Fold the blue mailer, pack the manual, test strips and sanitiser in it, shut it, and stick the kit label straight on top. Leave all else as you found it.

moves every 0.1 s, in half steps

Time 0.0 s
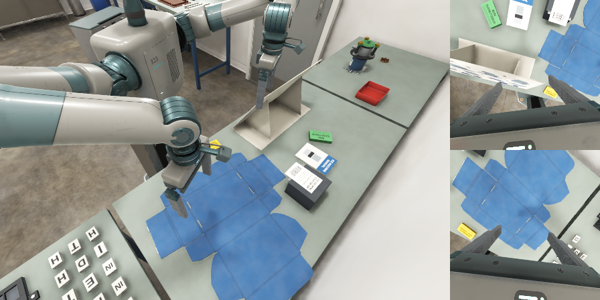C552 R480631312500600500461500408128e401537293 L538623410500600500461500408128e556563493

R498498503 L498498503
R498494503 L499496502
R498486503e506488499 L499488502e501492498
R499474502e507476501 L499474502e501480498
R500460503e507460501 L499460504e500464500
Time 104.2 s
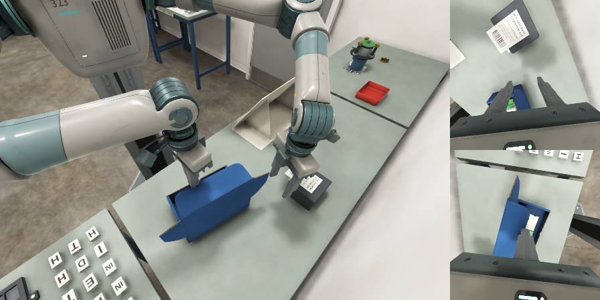C552 R479625316500600500432500573000e399554288 L543643325494600497536499407068e550552410

R496552498
R499544493
R496504498
R491458505
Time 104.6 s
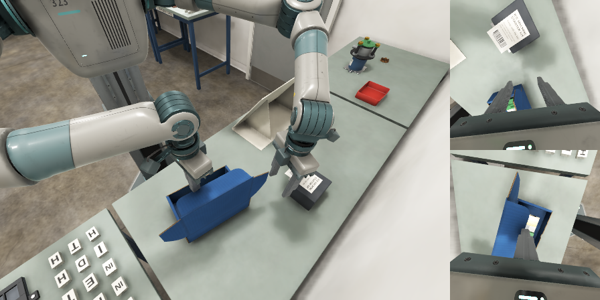C552 R479631316500600500432500573000e398558288 L543643326494600497536499407068e550552410

R491416502
R489398485
R464412446
R432438405501500499533
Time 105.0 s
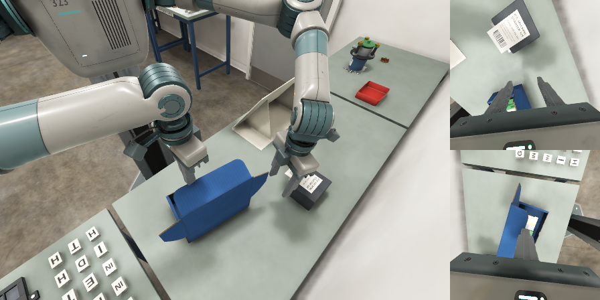C552 R478617314500600500432501573000e397550286 L543643326494600497536499407068e551552410

R410480371503500497500
R403514353503500494540
R409546347503500494533
R420568353503500494500
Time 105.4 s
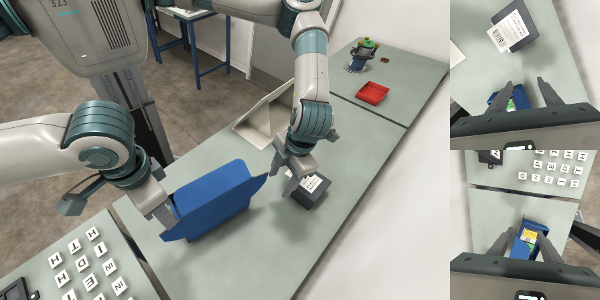C552 R462618289503600502432501573066e377550280 L542643325494600497536499407068e550552410

R446598379502500496500
R473622411502500496500
R495624447
R507606472500500497500
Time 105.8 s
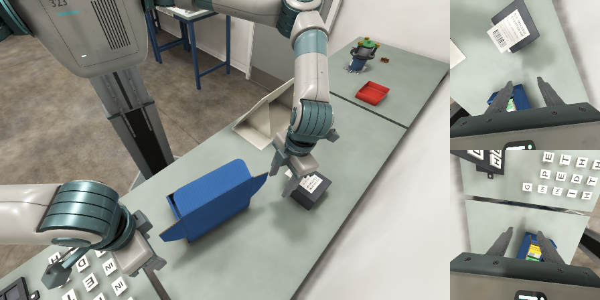C552 R458634275505600504432501573066e369560279 L542643325494600497536499407068e551552410

R509568489
hold
hold
hold
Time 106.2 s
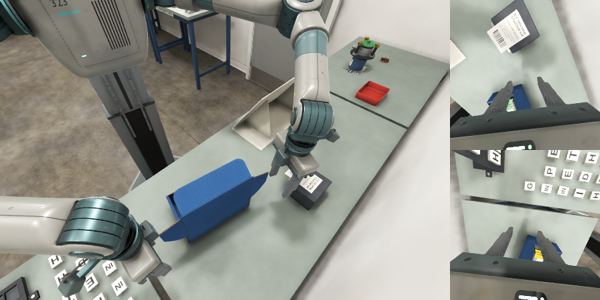C552 R459643273506600504432501573066e370564280 L543643325494600497536499407068e551552410

hold
hold
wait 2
R500498503
hold
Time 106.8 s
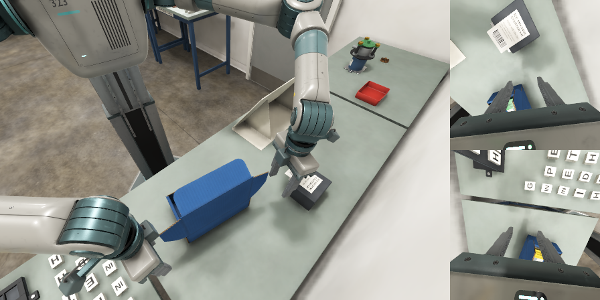C552 R459643274506600503432501573066e370565280 L542643325494600497536499407068e551552410

hold
hold
R513500505 L492498494
R524500508 L485498487
R528500513 L480498483
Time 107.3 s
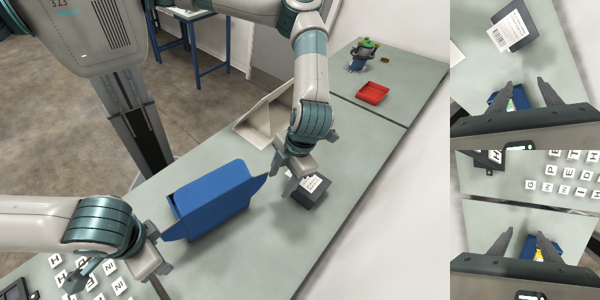C552 R460643274506600503432501573066e372565281 L542643325494600497536499407068e550552409

R521498511 L481500488
R511498515 L482498498
R499496517 L483498508
R492498524 L482496516
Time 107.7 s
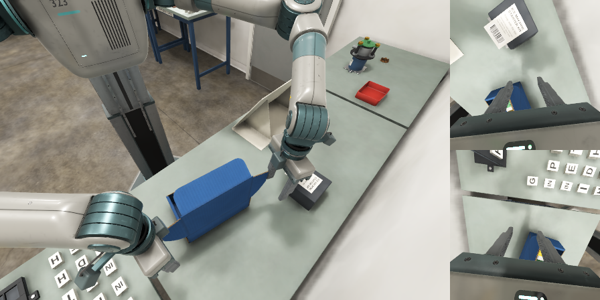C552 R463643275505600503432501573066e375565281 L540643323494600497536499407068e550552408

R490498531 L475496520
R490498539 L466496525
R491498549501500499500 L456496529e505494512
R497496559 L445496526
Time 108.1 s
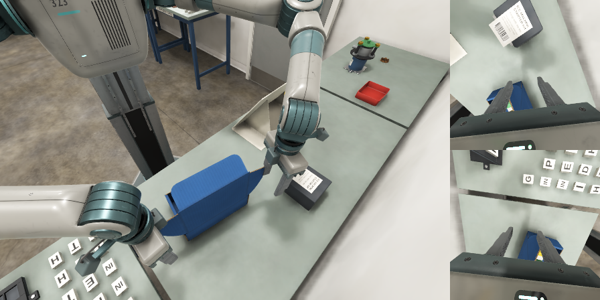C552 R461643280505600503432501573067e373565281 L536643327495600497535499406068e551552411

R507496567 L434496520
R521496570 L425496509497498503497
R528498566 L425498501
R538498557 L430498488
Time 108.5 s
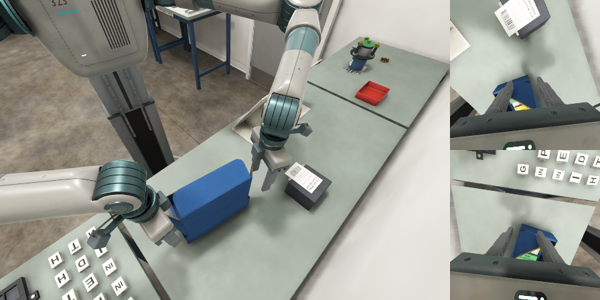C552 R463643290505600503431501573066e375566281 L526643330495600497535499406066e551551411

R542500549501500499494 L434498481500498503496
R525500542 L446500495
R501502540500498497486 L460500512500502500496
R484504539499496499500 L470502530500504500500
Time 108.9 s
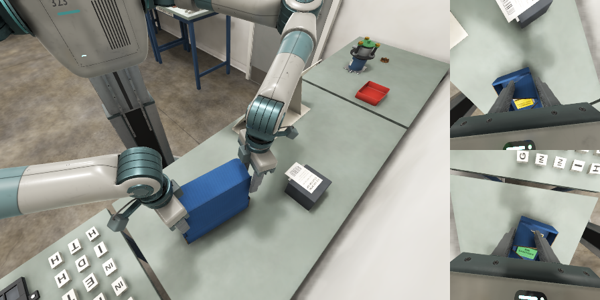C552 R468643297505600504431501573053e380567283 L518644329494600497536499407058e550552408

R478506539499492499493 L474504534497508500496
R477510537500490500500 L476508536499510501500
R477514537501488499500 L477514534499512501496
R476522536501486499500 L477522537500514500500
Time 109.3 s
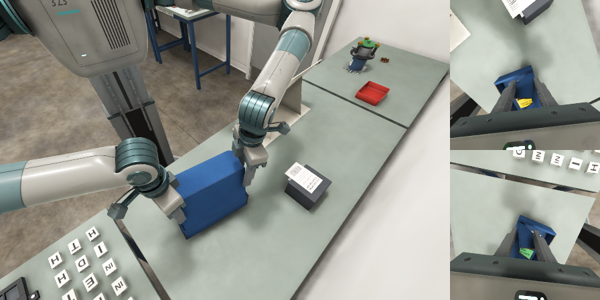C552 R465645303506600503428502569046e378568283 L514645334494600496531498405050e551552411

R474528537500484500500 L476530539500516500496e502510509
R473536536500482500500 L474536540500518500500e501514507
R474540537500482500497 L476542539500518500497
R476548533 L479548536
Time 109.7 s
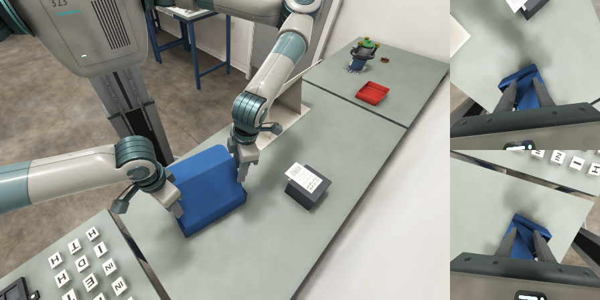C552 R461650308506600503422503562045e376571283 L511649340494600496522497402045e552554414

R479550530 L480552532
R483550523500498500500 L485552525
R489540515 L491540517
R496506501 L500506503
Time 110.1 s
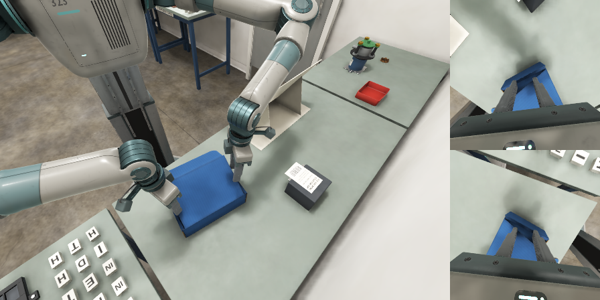C552 R458657313506600504420503560043e374576284 L508657344494600496519497402044e552558415

R503470486 L509472489
R504460483 L512462486
hold
hold
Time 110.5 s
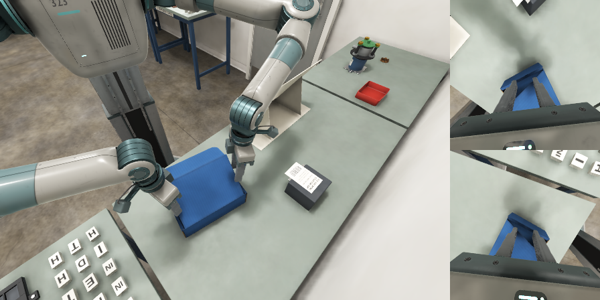C552 R459654311506600503420503560043e374574283 L510654342494600496519498402044e552556415

R499494501
hold
hold
R494478481503506503500 L512468513494494497500
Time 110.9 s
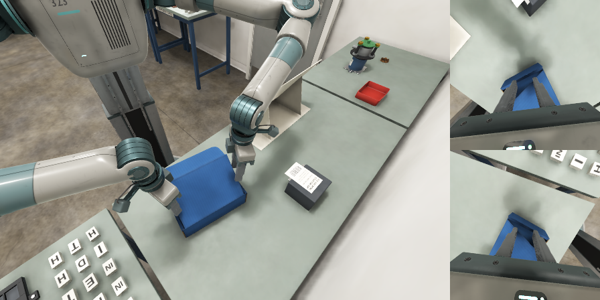C552 R459653311506600503420503560043e374573283 L510653342494600496519498402044e552556415

R493460460504512507491 L523434525489488494507
R524458432508520512500 L508390539482480489500
R563474421509526516466 L474368543479474486520e520436555
R602504434511530517500 L427378521477470483500e502448496
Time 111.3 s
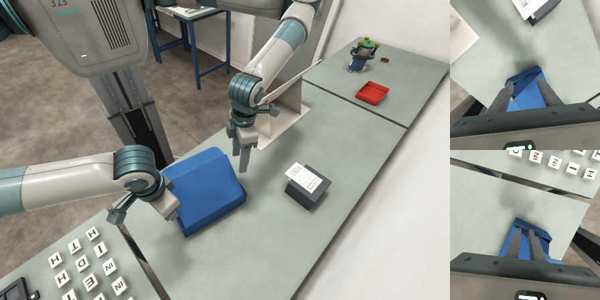C552 R462648302501600507426496567006e378570283 L511640347499599488528489405068e555549424

R623532453511532517494 L389406491477468483500
R625558489509532516500 L363446460475468485500
R617574518509532516500 L354474441477470486500e435516337
R597572536506528513500 L367494437478472488500
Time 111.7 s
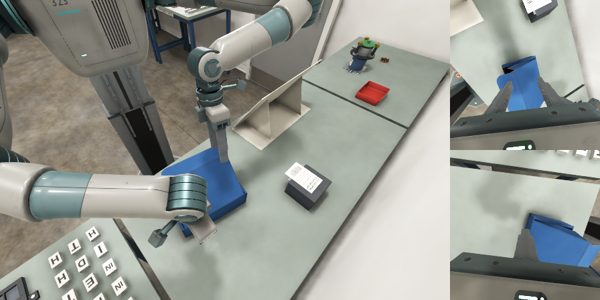C552 R482655297493599514439484578000e402572294 L493628343511596476542473413068e551547410

R577562540505522512500 L389504447482478489500
R550540531 L428504466488484492500
R525522521500506503500 L460502483
hold
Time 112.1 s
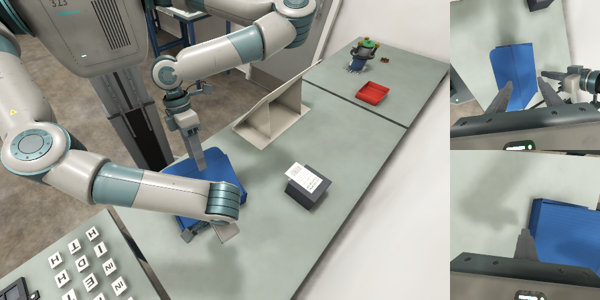C552 R492663302489598518448478583000e418577306 L479629336519593470549464420068e541551392

L494500500499500501500
hold
R497498500
hold
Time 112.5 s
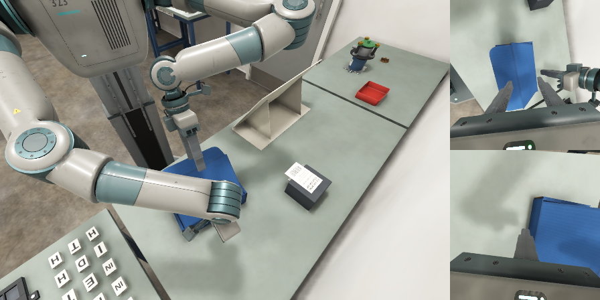C552 R492664302489598518448479583000e418577307 L479629336519593470549464421068e541551392

R497510506 L494506505
R499542523 L486528518
R498568537 L479550530
R495572539 L473566538
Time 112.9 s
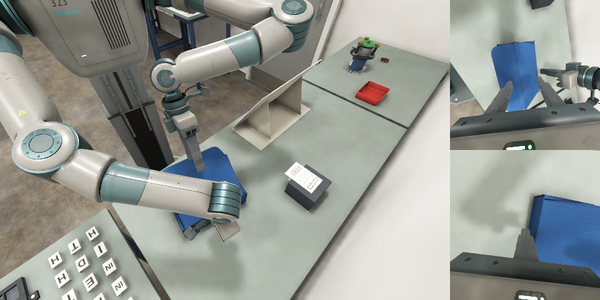C552 R492667304489598518448479583000e419580309 L478631337519593470549464421068e541554392

R494554532 L473570538e489554497
R493530520 L476568533
L483566520
L493566507
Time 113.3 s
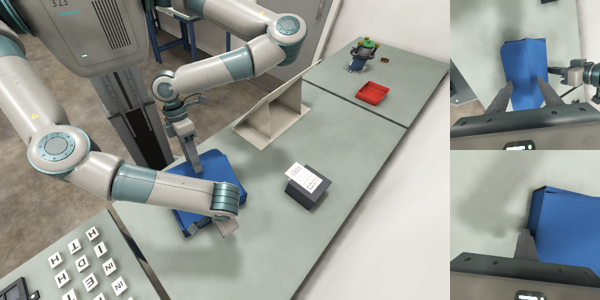C552 R492676309489598518448479583000e419584311 L474644343519593469549464421068e539563391

L503562492
L511552482
L514540477
L515530475
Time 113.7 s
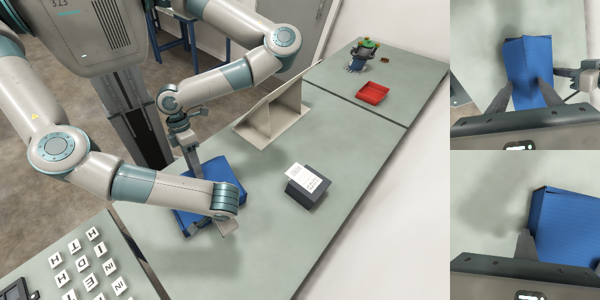C552 R492676309489598517448479583000e419584311 L475653341518594470549465421069e538568392

R496498501 L515524472
L515520472
L514514477
L509508483
